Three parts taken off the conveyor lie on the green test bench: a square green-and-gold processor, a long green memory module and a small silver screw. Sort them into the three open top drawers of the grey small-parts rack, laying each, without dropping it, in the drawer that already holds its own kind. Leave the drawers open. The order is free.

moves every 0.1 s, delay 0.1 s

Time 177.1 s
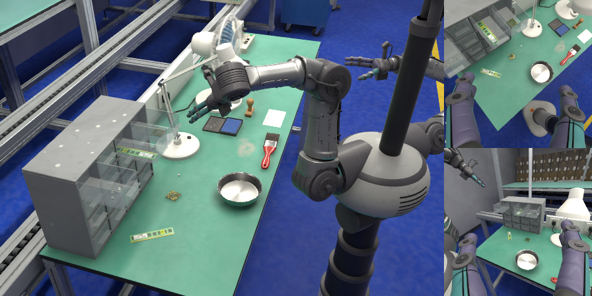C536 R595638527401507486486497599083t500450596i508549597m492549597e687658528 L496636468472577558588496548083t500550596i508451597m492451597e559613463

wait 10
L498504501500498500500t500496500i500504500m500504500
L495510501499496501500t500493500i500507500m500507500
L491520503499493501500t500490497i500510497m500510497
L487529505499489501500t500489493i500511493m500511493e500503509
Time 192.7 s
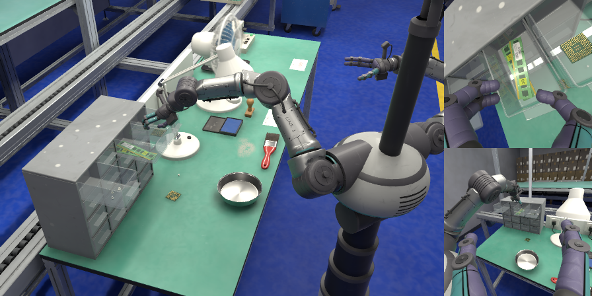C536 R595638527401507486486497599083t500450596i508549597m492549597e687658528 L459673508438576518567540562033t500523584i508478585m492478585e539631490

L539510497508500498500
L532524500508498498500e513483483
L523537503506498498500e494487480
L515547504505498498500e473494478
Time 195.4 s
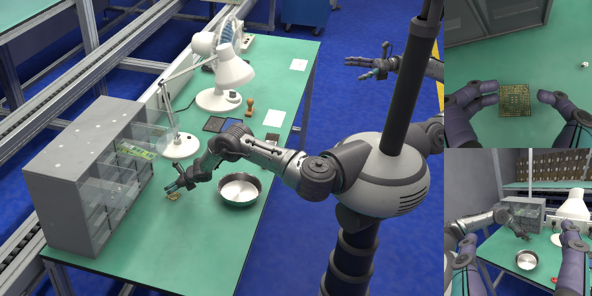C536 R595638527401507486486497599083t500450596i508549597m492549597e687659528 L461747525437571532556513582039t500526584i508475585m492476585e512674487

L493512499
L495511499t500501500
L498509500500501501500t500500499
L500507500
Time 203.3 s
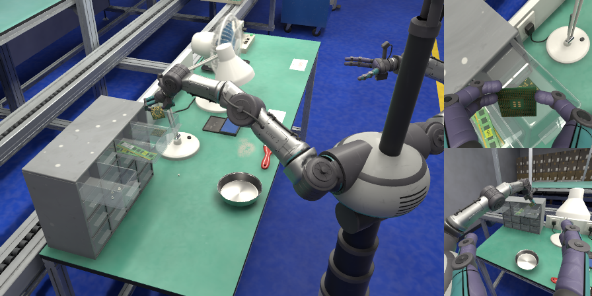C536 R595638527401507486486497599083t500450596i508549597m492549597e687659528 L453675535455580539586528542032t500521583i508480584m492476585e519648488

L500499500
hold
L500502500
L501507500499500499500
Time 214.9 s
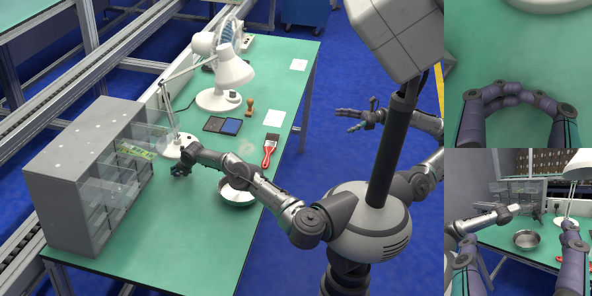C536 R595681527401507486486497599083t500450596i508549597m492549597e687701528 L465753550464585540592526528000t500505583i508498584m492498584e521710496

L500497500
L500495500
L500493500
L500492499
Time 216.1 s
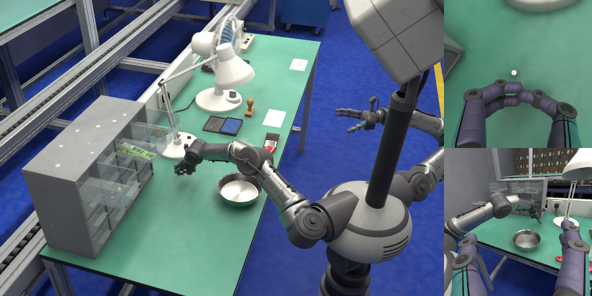C536 R595681527401507486486497599083t500450596i508549597m492549597e687701528 L468748546464585540592526528000t500505584i508499584m492498584e527696497

hold
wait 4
L496501504i500500499
L492503508t500503500i500495500m500496500
L490505510501499500500t500508501i500490501m500491501
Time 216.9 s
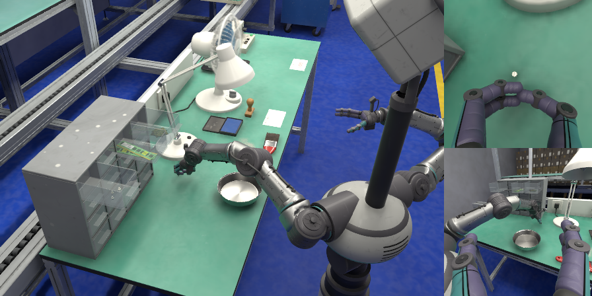C536 R595681527401507486486497599083t500450596i508549597m492549597e687701528 L467748547464585540592526528000t500505584i508498584m492498584e525701497

L491506509t500509502i500489501m500490501
L495508506t500507501
L498508502t500503500i500496500m500495500
L499506500t500501499
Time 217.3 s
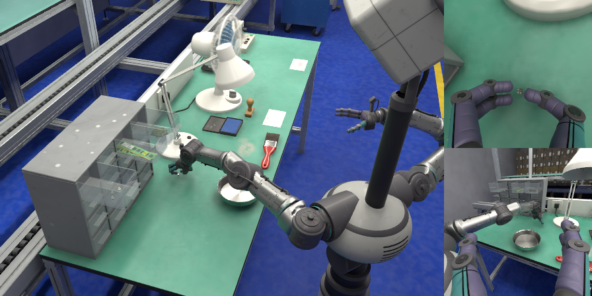C536 R595681527401507486486497599083t500450596i508549597m492549597e687701528 L464751550464584540592526529013t500513585i508488585m492489585e520711495

L500504500
L500503500
hold
hold
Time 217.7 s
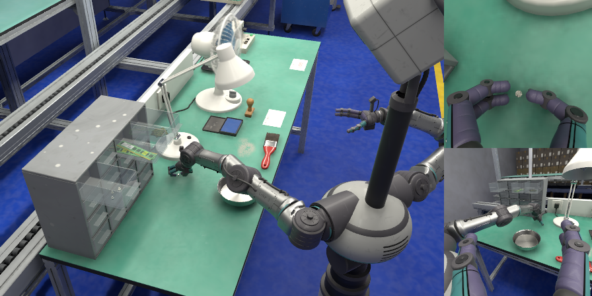C536 R595681527401507486486497599083t500450596i508549597m492549597e687701528 L464753551464584540592526529014t500513584i508487585m492487585e520712495

hold
Lt500496500i500504500m500503500
L500499500t500494500i500505500m500505500
Li500505500
L500499500500500501500t500496500i500505500m500505500
Lt500497500i500505500m500505500
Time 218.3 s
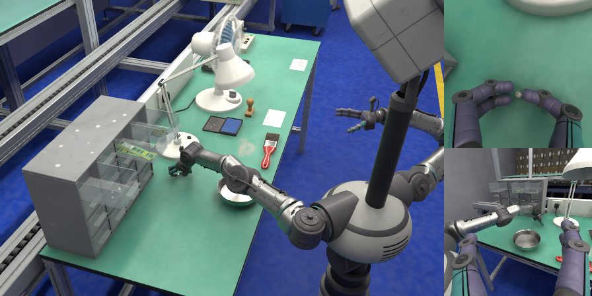C536 R595681527401507486486497599083t500450596i508549597m492549597e687701528 L464753551464584540592526529005t500508584i508492585m492491585e520712495

L501500500i500505500m500505500
Lt500497500i500505500m500505500
Lt500499499i500502499m500502499
Lm500502498
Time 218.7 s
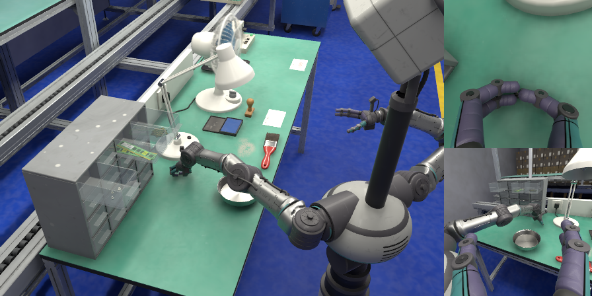C536 R595681527401507486486497599083t500450596i508549597m492549597e687701528 L464753551463584540592527529000t500506584i508497585m492494586e520711496

Lt500498498i500501499m500504497
hold
hold
L500496500
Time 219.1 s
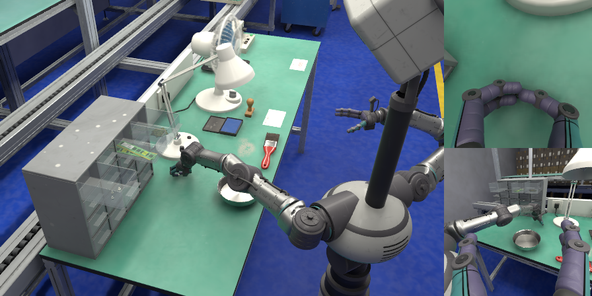C536 R595681527401507486486497599083t500450596i508549597m492549597e687701528 L464753551463584540592527529000t500506584i508498584m492494585e520711496

L501493499
L504493495
L508494491
L510495490
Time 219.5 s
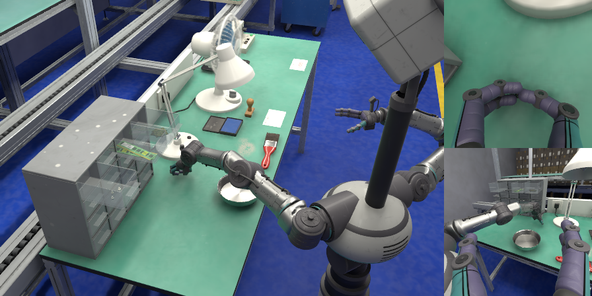C536 R595681527401507486486497599083t500450596i508549597m492549597e687701528 L465751549463584540592526529000t500506584i508498584m492494585e524703497

L508497491
L505498495
hold
hold
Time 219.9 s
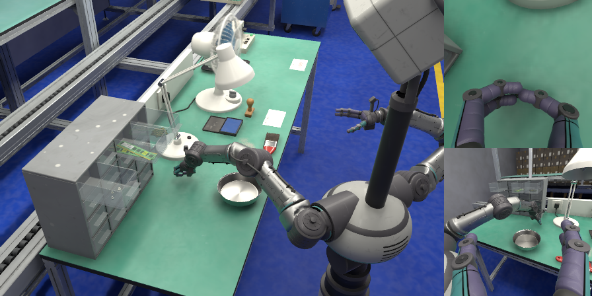C536 R595681527401507486486497599083t500450596i508549597m492549597e687701528 L468749546463584540592527529000t500506584i508498584m492494585e527697498

hold
L501500495
L503499490501499500500
L506499483501498501500
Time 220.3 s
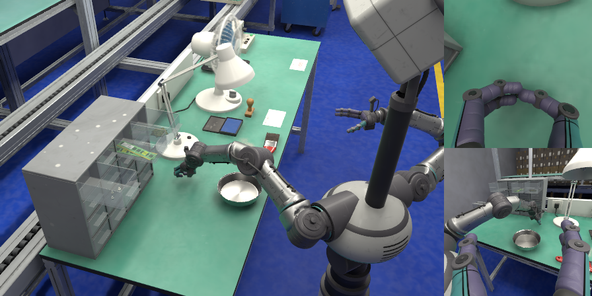C536 R595681527401507486486497599083t500450596i508549597m492549597e687701528 L469749544463584540592526530000t500506584i508498584m492494585e528694497

L508499475501498502500
L510499469501497503500
L511499467501496503500e497469476
L511499466500496502500e490472469
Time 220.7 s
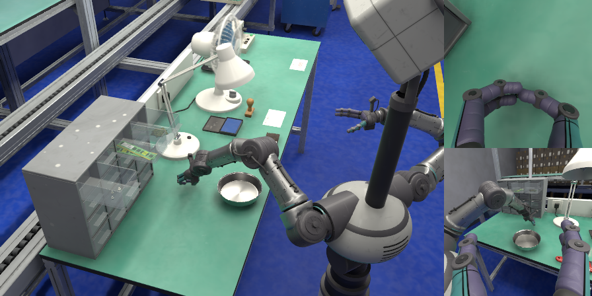C536 R595681527401507486486497599083t500450596i508549597m492549597e687701528 L473749532457581540589530535000t500506584i508498584m492494585e529681490

L511499466500497502500
L511499469501497502500
L510499472501497502500
L507499480
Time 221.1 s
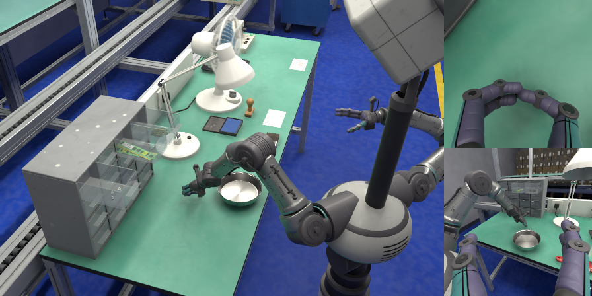C536 R595681527401507486486497599083t500450596i508549597m492549597e687701528 L477748518453579539586532539000t500506584i508498584m492494585e524673476

L504500487500499501500
hold
hold
L500500500
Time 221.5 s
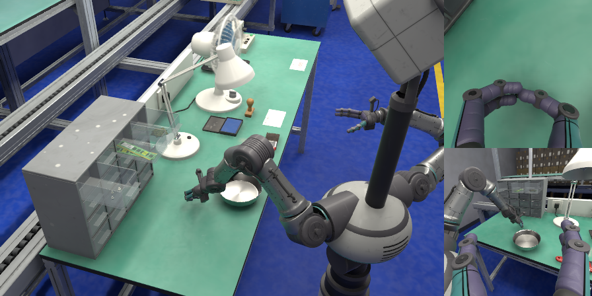C536 R595681527401507486486497599083t500450596i508549597m492549597e687701528 L479748515452579538586533540000t500506584i508498584m492494585e524671473

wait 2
R500497500 L500497500
R500493500e500493500 L500493500e499493499
R500489499e501488499 L500488500e498488499
R500485499e501484499 L500485499e498484499
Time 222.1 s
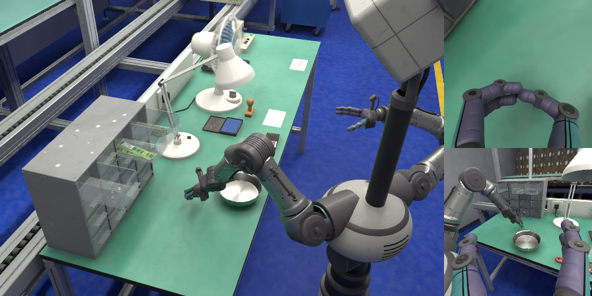C536 R595678527401507486486497599083t500450596i508549597m492549597e687698528 L478745515452579538586533540000t500506584i508498584m492494585e524668473

R501481500e500481500 L500481500e500481500
R500477500e500478500 L500477500e502478500
R500473500e499476501 L500474500t500498500m500505497e505476501
R500476500e499478501 L500476500e503478500
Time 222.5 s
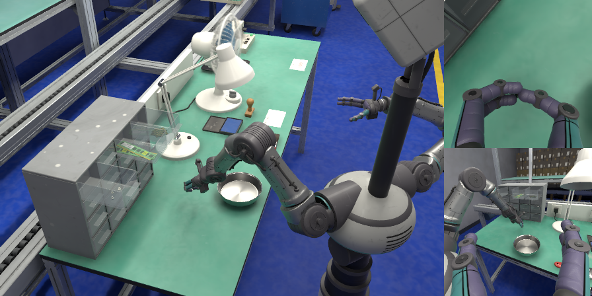C536 R595668527401507486486497599083t500450596i508549597m492549597e687689528 L479735515452579538586533539000t500506584i508498584m492494585e525659473

R500480500e500480500 L500479500e500480500
R500480500e500480500 L500480500e499480500
R500478500e500479500 L500478499e501479500
R500479499e500480500 L500480499e500480500
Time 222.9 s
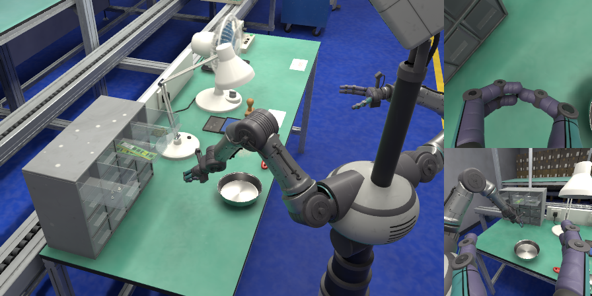C536 R595658527401507486486497599083t500450596i508549597m492549597e687680528 L478726515452579538586533539000t500506585i508498584m492495585e525650473

R500481499e500481500 L500481500e499481500
R500481500e500480500 L500480500e500480500
R500480500e500480500 L500480500e500480500
R500479500e500480500 L500479500e500480500
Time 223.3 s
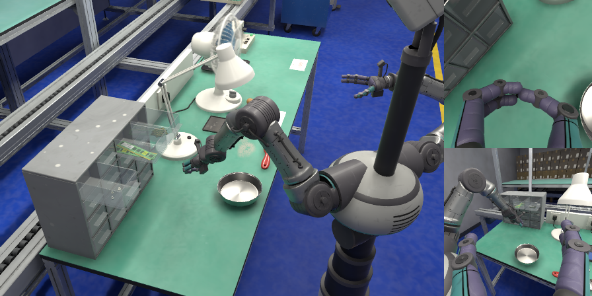C536 R595650527401507486486497599083t500450596i508549597m492549597e687671528 L479717515452579538586533540000t500506585i508498584m492495585e525641473

R500480500e500480500 L500480500e500480500
R500481500e500481500 L500481500e499481500
R500480500e500481500 L500481500e500480500
R500481500e500481500 L500481500e499480500
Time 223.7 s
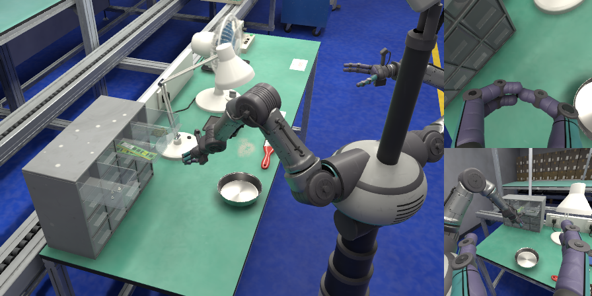C536 R595641527401507486486497599083t500450596i508549597m492549597e687662528 L478708515452579538586533540000t500506585i508498584m492495585e525632473

R500479499e500479500 L500479500e500479500
R500478499e500479499 L500478500e501479500
R500480500e500480500 L500479499e501480500
R500481500e500481500 L500481499e499481500
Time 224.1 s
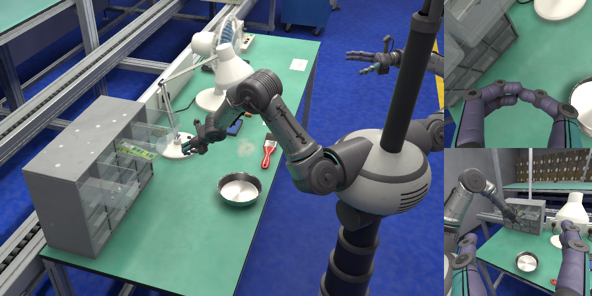C536 R595632527401507486486497599083t500450596i508549597m492549597e687653528 L478699515452579538586533540000t500506585i508498584m492495585e525623473

R500481500e500481500 L500481500e499480500
R500480500e500480500 L500480500e499480500
R500479500e500479500 L500479500e500479500
R500479500e500479499 L500479500e499480500
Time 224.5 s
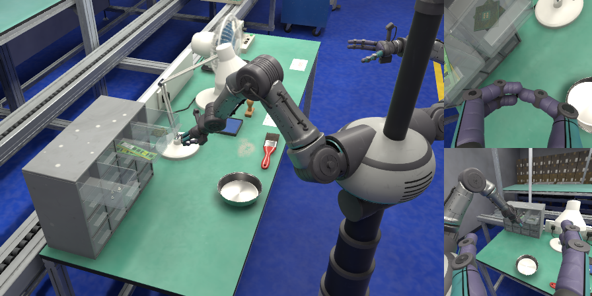C536 R595623527401507486486497599083t500450596i508549597m492549597e687644528 L478690515452579538586533540000t500506585i508498584m492495585e525614473

R500482499e501481499 L500482500e498481499
R500486499e502484499 L500486500e495484499
R500491500e501490500 L500491500e496489500
Re500496500 L501496500e499495500
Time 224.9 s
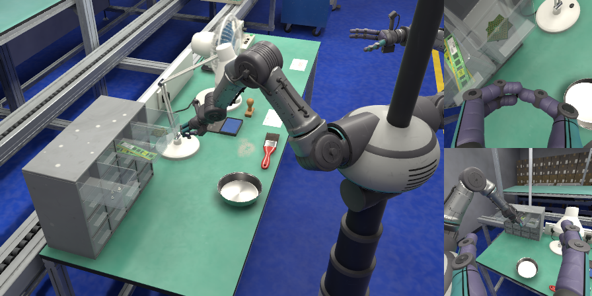C536 R595617527401507486486497599083t500450596i508549597m492549597e687637528 L478684515452579538586533540000t500506585i508498584m492495585e523607473

R501498500 Lm500503498e501499500
hold
hold
hold
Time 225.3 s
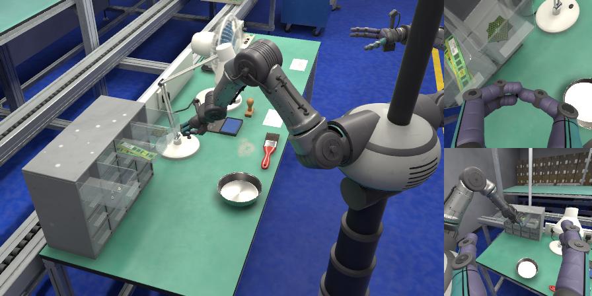C536 R595616527401507486486497599083t500450596i508549597m492549597e687637528 L479684515452579538586533540000t500506585i508498584m492495585e523607473

L496499496501499500500
L492499490501498501500
L485498482500497503500
L479497475500495505500
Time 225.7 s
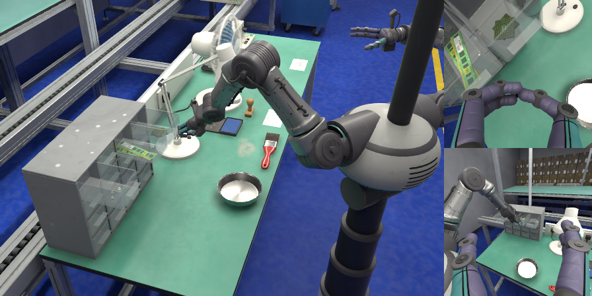C536 R595616527401507486486497599083t500450596i508549597m492549597e687637528 L475684510449578538584534542000t500506585i508498584m492495585e521607469

L476495466500493505500
L476492459499493504500
L479489455498493503500
L481487454497492502500
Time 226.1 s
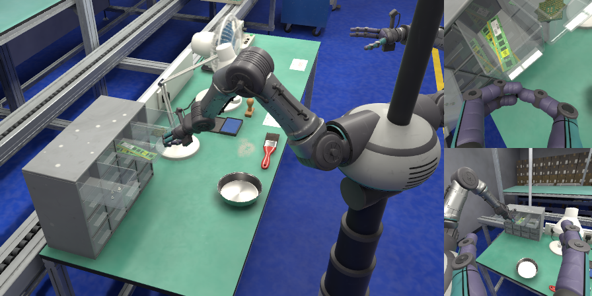C536 R595616527401507486486497599083t500450596i508549597m492549597e687637528 L465680493441575531577540550000t500506585i508498584m492495585e518606458

R500500500 L477488457496492501500
L471489461496493499500
L464492467497495497500
L458495473497496496500
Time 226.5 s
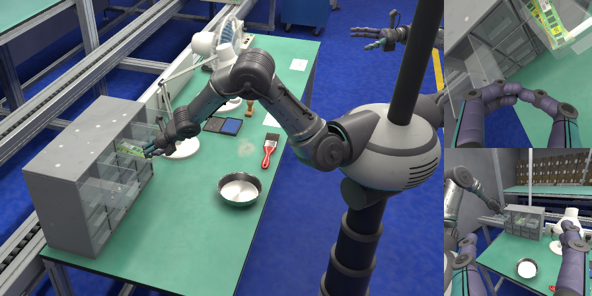C536 R595616527401507486486497599083t500450596i508549597m492549597e687637528 L452676476439577521572542556000t500506585i508498584m492495585e518606455

L453498480498496495500
L451500486498497494500
L456500490498498495500
L463499491499498496500
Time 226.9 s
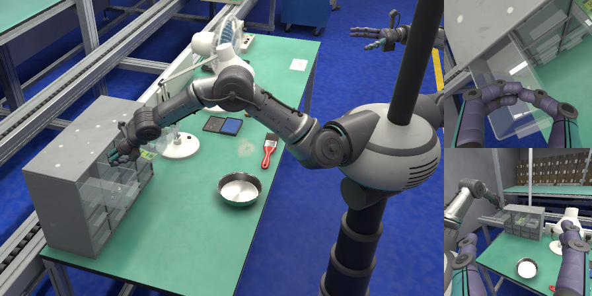C536 R595616527401507486486497599083t500450596i508549597m492549597e687637528 L432676468445582515573538557000t500506585i508498584m492495585e507621461

L474499493500499497500
L484499496500500498500
L492498499
Lt500498498
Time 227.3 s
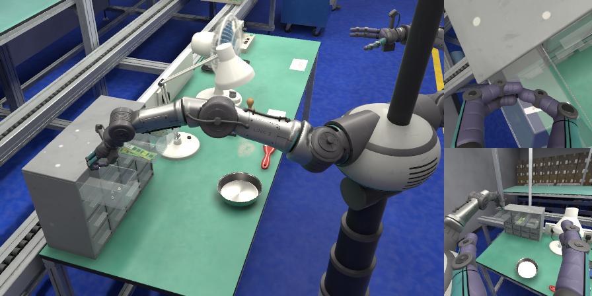C536 R595616527401507486486497599083t500450596i508549597m492549597e687637528 L424676466449585514574535558000t500506585i508498584m492495585e501635459

L500499501500500501500
hold
hold
L500505501
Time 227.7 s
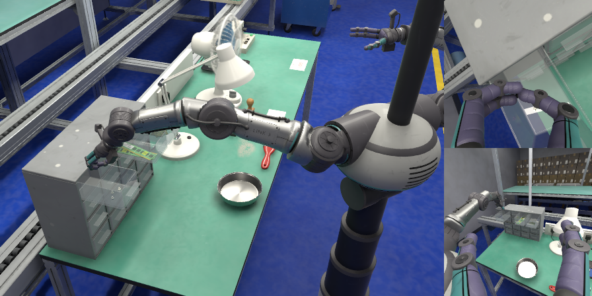C536 R595616527401507486486497599083t500450596i508549597m492549597e687637528 L424676466448584514573535558000t500506584i508498584m492495585e501634459

L500511501
L500518501499500499500
L500523501
L500523500
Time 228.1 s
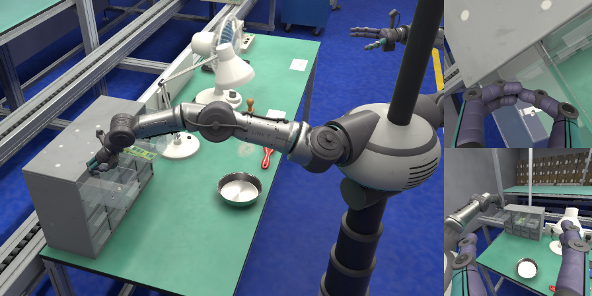C536 R595616527401507486486497599083t500450596i508549597m492549597e687637528 L424684467449585513573535558000t500506584i508498584m492495585e501638460

L500521500
L501518501
L501515501500499500500
L500512501
